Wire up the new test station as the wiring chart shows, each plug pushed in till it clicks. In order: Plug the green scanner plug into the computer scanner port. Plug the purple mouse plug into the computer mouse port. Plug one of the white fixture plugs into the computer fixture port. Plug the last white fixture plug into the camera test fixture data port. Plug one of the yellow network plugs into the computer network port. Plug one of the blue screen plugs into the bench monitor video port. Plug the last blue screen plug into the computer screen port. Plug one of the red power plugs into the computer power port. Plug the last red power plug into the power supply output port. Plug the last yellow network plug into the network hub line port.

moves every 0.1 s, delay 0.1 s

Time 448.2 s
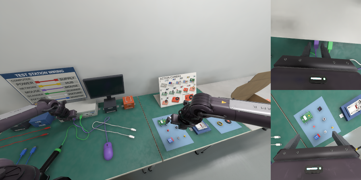C539 R565636326508594533598500478110e614540262 L371668358492594533597499525032e376565270

hold
hold
L506489493
L512478487500502500500
L520470483500508501500
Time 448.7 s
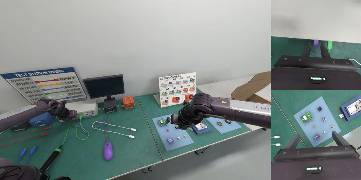C539 R565636326508594533598500478110e614540261 L373665356492594533597499524032e374561266

L530469481500515500500
L539476483500521500500
L546485487500524500500
L550493492500526500500
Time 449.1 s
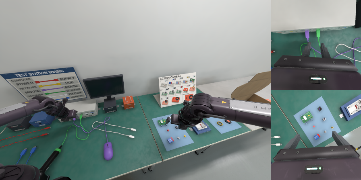C539 R565636326508594534598500478110e614540262 L387654350500594534600500499032e372554260

L550499494500526499500
L550501494500526499500
L551500494500526500500
L551499494500526500500
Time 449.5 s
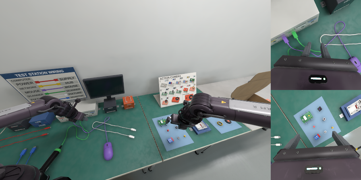C539 R565636326508594533598500478110e614540262 L409653347514594531592500461032e373557263

L551499494500526500500
L551499494501526500500
L551500494500526500500
L550500494500526500500e513519526
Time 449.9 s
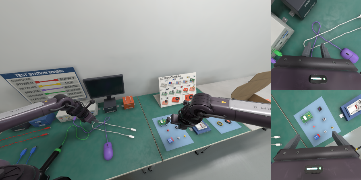C539 R565636326508594533598500478110e613540262 L431653345525594524569500428032e376564270

L550500495500526500500e515516528
L550499494500525500500e518518529
L550500494500525500500e522521530
L551500494500526500500e526519532
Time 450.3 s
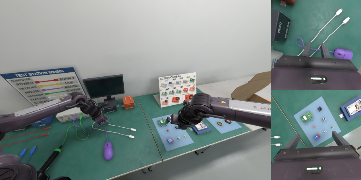C539 R565636326508594533598500478110e613540262 L453653342532594512536500407032e383571282

L551500494500526500500e530516534
L550500494500526500500
L549502494500526500500
L547510493500525500500
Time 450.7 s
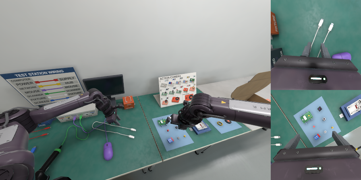C539 R565636326508594533598500478110e613540262 L475654340534594499497500400032e397578296

L543517493500524500500
L529520495500516500500
L515519496
L505512497
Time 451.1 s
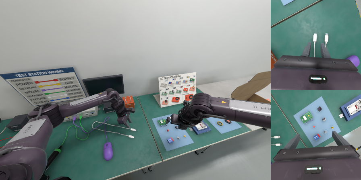C539 R564636326508594533598500478110e613540261 L490662338532594489468500405032e409583303

L500503498501500499500
L499499499
hold
L501501499
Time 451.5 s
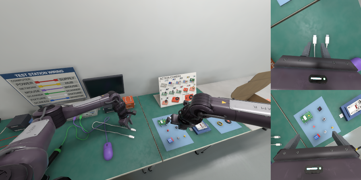C539 R565636326508594534598500478110e613540262 L491664338533594489468500405032e409583303

L501506500500499500500
L502512500500498500500
L503520500500497500500
L505525499500497501500
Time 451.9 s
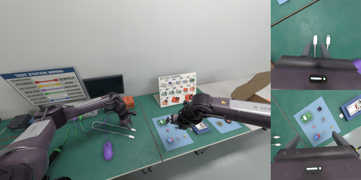C539 R565636326508594534598500478110e613540262 L491668338533594490470500405032e411586303

L505522499500498500500
L505515498500499500500
L502506498
L501501499
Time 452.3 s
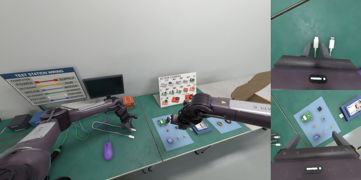C539 R565636326508594533598500478110e613540262 L494676338533594490472500404032e414589303

hold
L500499499500500500468
hold
hold
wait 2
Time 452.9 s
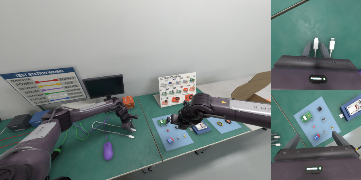C539 R565636326508594533598500478110e613540262 L494676338533594490472500404023e414589303

hold
hold
L499500499
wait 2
L497488499
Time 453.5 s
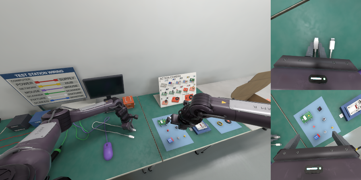C539 R565636326508594534598500478110e613540262 L494676338533594490472500404015e414589303

L494474500500498500500
L491462501500492500500
L487458502500486500500e480483496
L478462502500480500500
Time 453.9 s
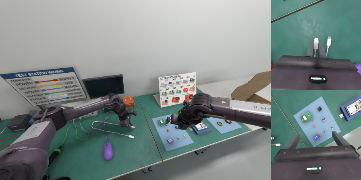C539 R565636326508594534598500478110e613540262 L490662339534594495484500401015e406583301

L469470503500476500500
L461482504500475500500
L457492506500475500500
L456499506499475500500
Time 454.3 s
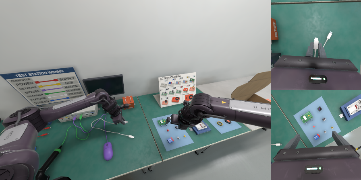C539 R565636326508594534598500478110e613540262 L474653341533594508522500402015e392578292

L456501506500475500500
L456502506500475500500
L455502505500474500500
L455502505501474500500
